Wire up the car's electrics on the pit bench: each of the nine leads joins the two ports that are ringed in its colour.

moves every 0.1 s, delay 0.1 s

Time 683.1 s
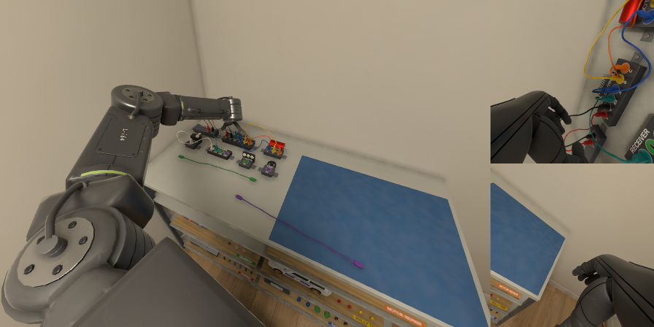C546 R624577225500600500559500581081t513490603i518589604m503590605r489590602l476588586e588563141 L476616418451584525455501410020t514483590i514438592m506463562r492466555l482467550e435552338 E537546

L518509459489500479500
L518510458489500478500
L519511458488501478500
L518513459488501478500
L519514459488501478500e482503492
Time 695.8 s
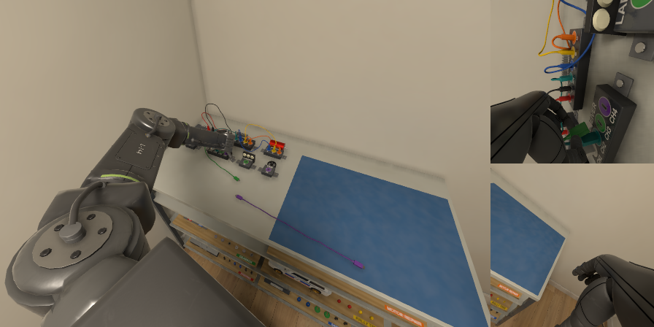C546 R624577225500600500559500581081t513490603i518589604m503590605r489590602l476588586e588563142 L464642419438571534452500412004t515473590i515452592m505462553r492464547l482465543e439565338 E537546

hold
hold
hold
hold
hold
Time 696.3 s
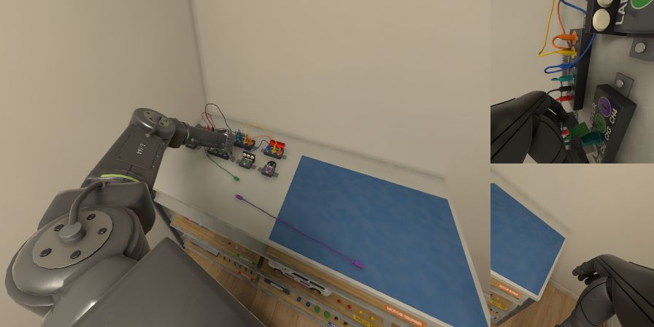C546 R624577225500600500559500581081t513490603i518589604m503590605r489590602l476588586e588563142 L464642419438571534452500412004t515473590i515452592m505462553r492464547l482465543e439565338 E537546

hold
hold
L500503495502500500500
L500507492503500499500t500496499i501504498m500501501r500500501l501501501
L499508494t500497499
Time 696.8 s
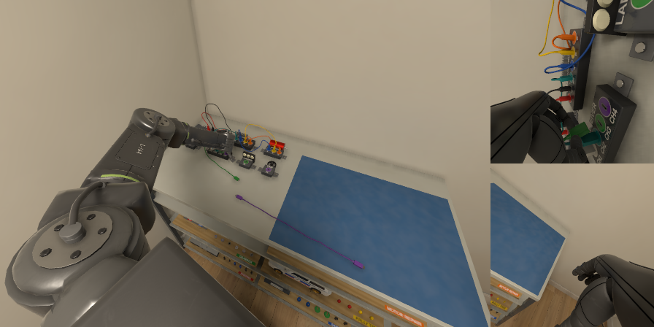C546 R624577225500600500559500581081t513490603i518589604m503590605r489590602l476588586e588563142 L464643418439571535452502412004t515473590i515452592m505462553r492464547l482465543e439566338 E537546

L498506499m500501502r500501502l501501502
L497504503m500500502
L497503504i500503498m500500502r500501502
L498502502l500500501
L500502499m500500501
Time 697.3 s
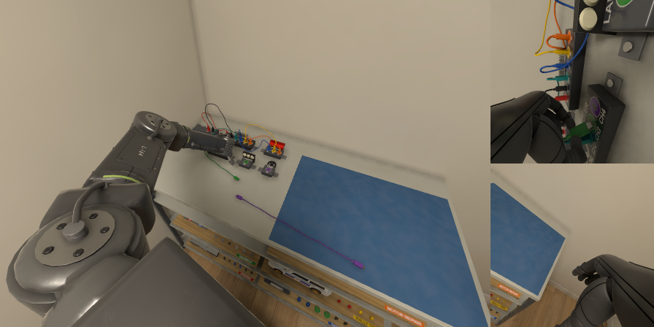C546 R624577225500600500559500581081t513490603i518589604m503590605r489590602l476588586e588563142 L463645419439571536452503412003t515473590i515452591m505463556r492465550l482466545e440567338 E537546

hold
L501501498
L502500498
L504500497i501504498
L505499497t502496499m500500499r499500499
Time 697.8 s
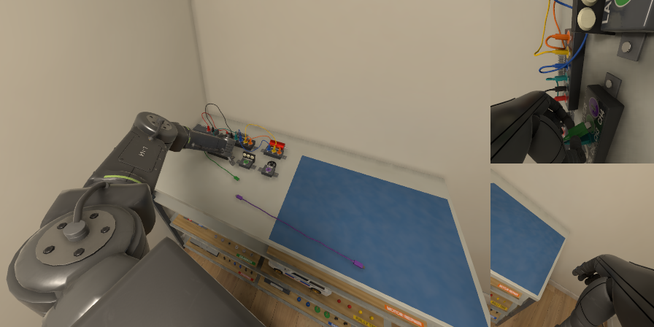C546 R624577226500600500559500581081t513490603i518589604m503590605r489590602l476588586e588563142 L464645418439571536452503412004t514473590i515451591m505463557r492465550l482466546e440567338 E537546

L505499497t502495499i501505498l500500499
L505499496m500500498r500499498
L505500496l500500498
Lm500499498
Lt501495498r500499499l500499499
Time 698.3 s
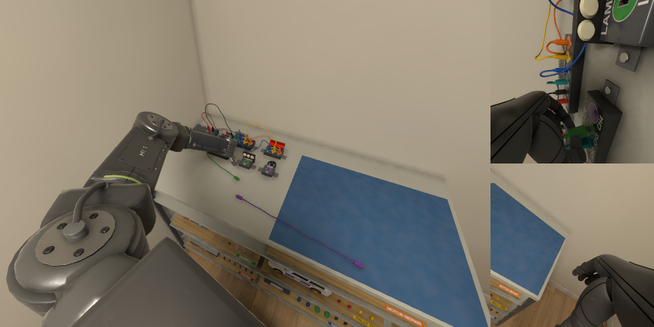C546 R624577226500600500559500581081t513490603i518589604m503590605r489590602l476588586e588563142 L466645417439571536452503412003t515473591i515451592m506463554r492464548l482466544e440567338 E537546

hold
hold
Lt500493497i501508497
Lt502485492i503514491m500501501r500501501l501501501
Lt503478486i505521485
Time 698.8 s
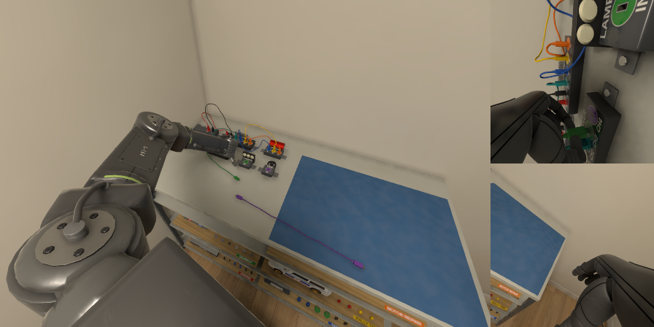C546 R624577226500600500559500581081t513490603i518589604m503590605r489590602l476588586e588563142 L466645417439571536452503412004t514473591i515452592m506462554r492464548l482465543e440567338 E537546

Lt504476484i506522482r499500500
Lm500499499l500499499
L500500500501500499500t504475483i506523482r500499498
L500502500503500500500
L500504499504501500500m500500499
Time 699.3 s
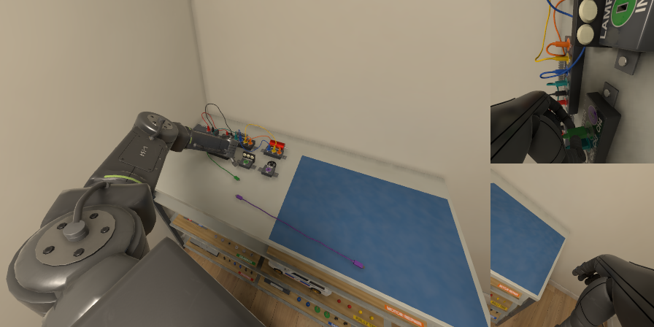C546 R624577226500600500559500581081t513490603i518589604m503590605r489590602l476588586e588563142 L467645417439571536452504412003t514473591i515452592m506462553r491464547l482465543e440568338 E537546

L499506499505501500500
L498508499505500499500
L497509499504500498500
L497509499504500497500t505475483i506524480
L497508499
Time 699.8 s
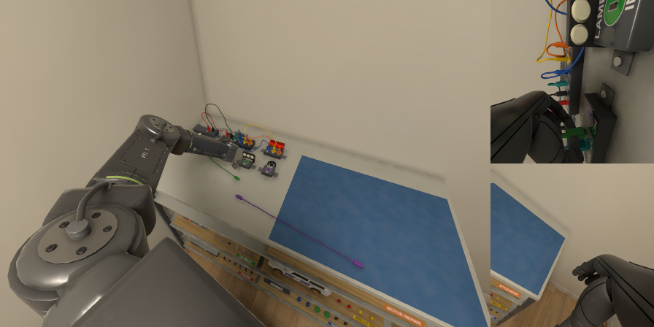C546 R624578226500600500559500581081t513490603i518589604m503590605r489590602l476588586e588563142 L466646418440569541452510413002t512471590i515451593m506462553r492464547l482465543e440570338 E537546

hold
hold
hold
hold
hold
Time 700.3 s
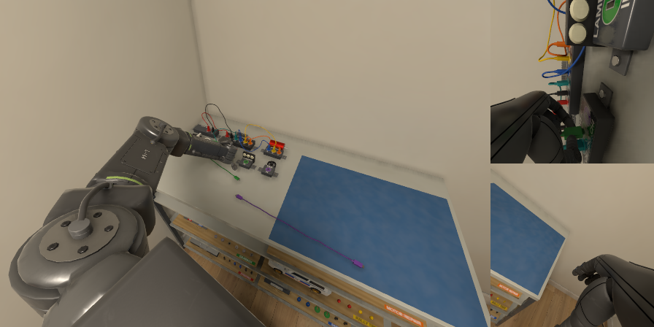C546 R624578226500600500559500581081t513490603i518589604m503590605r489590602l476588586e588563143 L466647418441569542452513413001t511470589i515450594m506462553r492464547l482465543e440570338 E537546

hold
hold
hold
hold
hold
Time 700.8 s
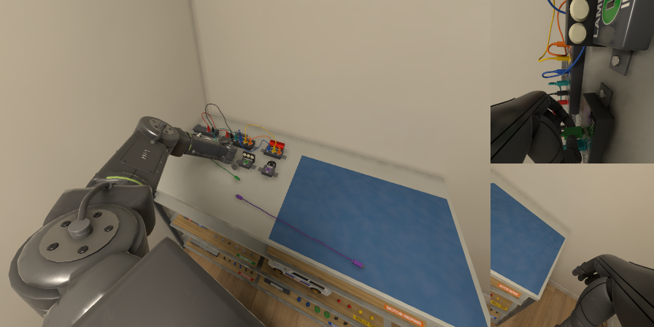C546 R624578226500600500559500581081t513490603i518589604m503590605r489590602l476588586e588563143 L466647418441569542452513413001t511470589i515450594m506462553r492464547l482465543e440570338 E537546

hold
hold
L499502499t507477486i506525479
L499499499t506480488i505522482m500500501r500501501
Lt505491496i503511492m500501505l501501503
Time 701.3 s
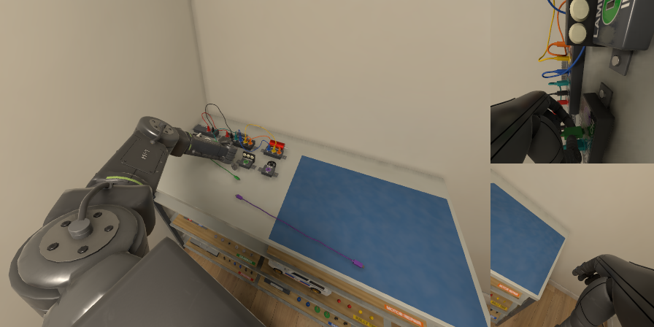C546 R624578226500600500559500581081t513490603i518589604m503590605r489590602l476588586e588563142 L466646417441569542452512413001t511470589i515451594m506462553r492464547l482465543e440570338 E537546

L499498499t503501500i500499497m500500507r500503505l501502505
L499495501498500500500t503504501i499496498m500499506r500501505l500501503
L498492503496500501500t502504501i496495498m500500505r500501505
L498488504496500501500t502504501i498497499r500500504l500500501
L498488503496500501500t501502501i499499500e500489502
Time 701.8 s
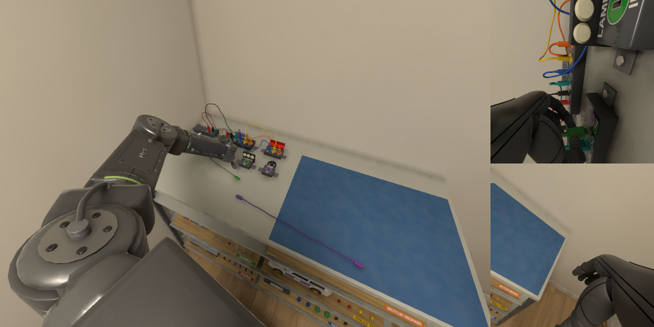C546 R624577225500600500559500581081t513490603i518589604m503590605r489590602l476588586e588563142 L466645418441570540452509413007t514474590i515446591m506463561r492466553l482466547e439568338 E537546

L499491501t500500501r500500502
Lt499499500l500500501
Li500501500l500500501
Ll500500501
Ll500500501
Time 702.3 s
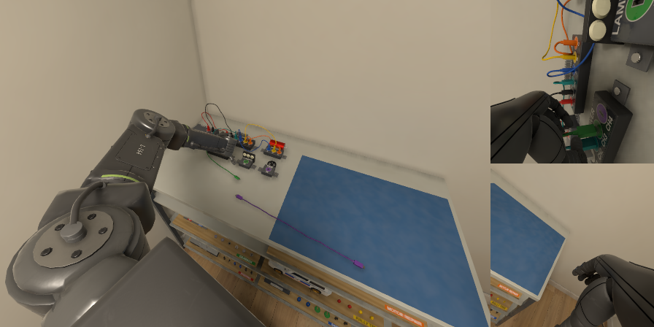C546 R624577225500600500559500581081t513490603i518589604m503590605r489590602l476588586e588563142 L466642418440571538452507413007t514474591i515446591m506463562r492466556l482467549e439566338 E537546

hold
Lt500496500i500505500l500501501
hold
hold
Lt500497500i500505500
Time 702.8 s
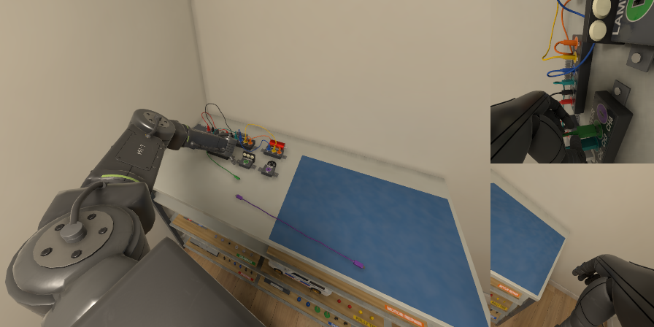C546 R624577225500600500559500581081t513490603i518589604m503590605r489590602l476588586e588563142 L466642418440571538452507413002t514471591i515451592m506463562r492466556l482467550e439566338 E537546

hold
Lt500502500i500505500
Lt501496497i501505497r500500499
Lt502490495i502509495m500500498r500500498l501499498
Lt502487494i502509494m500500497r500500497
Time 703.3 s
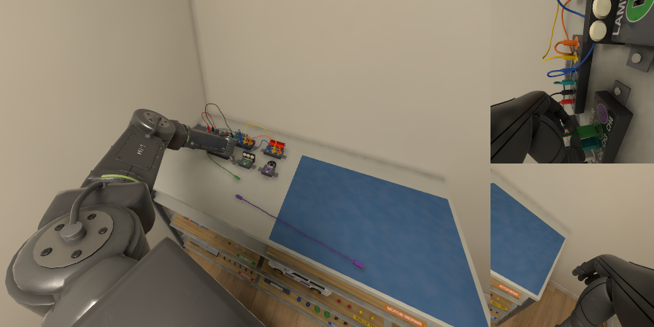C546 R624577225500600500559500581081t513490603i518589604m503590605r489590602l476588586e588563142 L466642418440571538452507413000t514471591i516455592m506463561r492466555l482467549e439566338 E537546

hold
Lt502487493i502511493m500500497r500500498l500500498
Lt501490495i501508496r500500498
L500500499t501491496i501507497m500500497r500500498l500500498
L500501497t502490495i502508496r500500498l500500498
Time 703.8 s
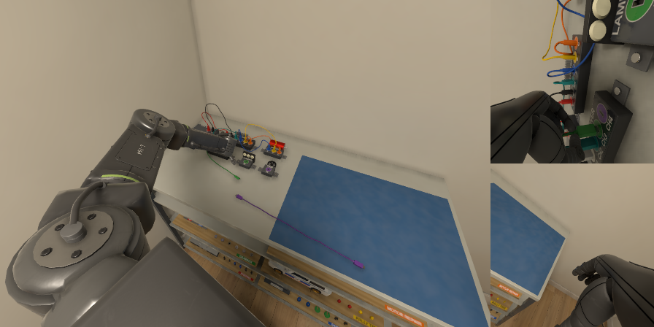C546 R624577226500600500559500581081t513490603i518589604m503590605r489590602l476588586e588563142 L466642418440571538452507413000t514471591i516455592m506463557r492466552l482467547e439566338 E537546

L500501496m500500498r500500498
Lt502488494i502509494m500500498r500500498l500499498
Lt501487493i499510493m500500498r500499498
L499503499t502486492i500511493m500500498l500499498
Lt503486492i503512493m500499498
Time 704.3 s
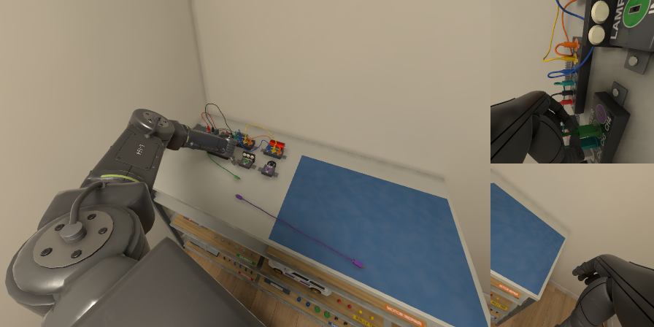C546 R624577226500600500559500581081t513490603i518589604m503590605r489590602l476588586e588563142 L466642418440571538452507413000t513471591i516455592m506463554r492466549l482466544e438566338 E537546

Lr499499499l500499499
Lt503484490i503513491
L499502499t503482489i503515490
L498503499t504481488i504515489r500499499
L498505499
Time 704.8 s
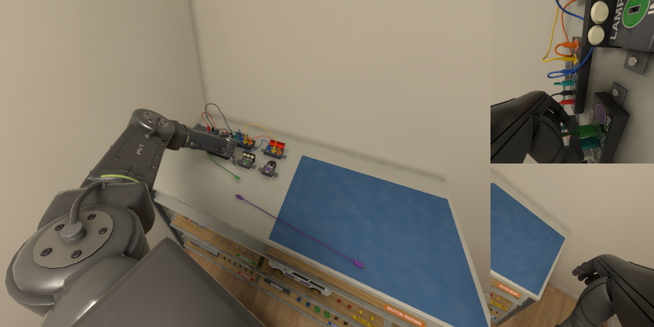C546 R624577226500600500559500581081t513490603i518589604m503590605r489590602l476588586e588563142 L466642417440571538452507413000t513471591i516455592m506462552r491465547l482465543e438566338 E537546

L498507499
L498510499
L497512500
L497514500
L496516501
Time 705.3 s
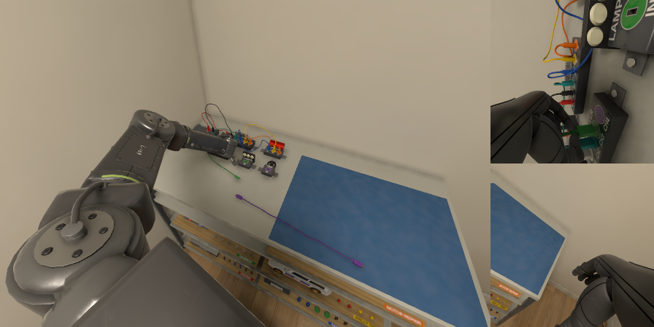C546 R624577226500600500559500581081t513490603i518589604m503590605r489590602l476588586e588563143 L466642418441570539452508413000t513470591i516454591m506462552r492464547l482465543e439567340 E537546

hold
L496515502
hold
hold
L495517502
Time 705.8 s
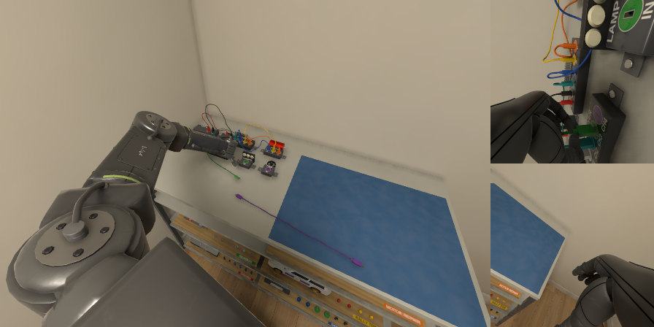C545 R624577226500600500559500581081t513490603i518589604m503590605r489590602l476588586e588563144 L467643419441571539452508413000t513471591i516454590m506462552r492464547l482465543e439567340 E537546

L495519502
hold
L495517502i503515493
hold
hold
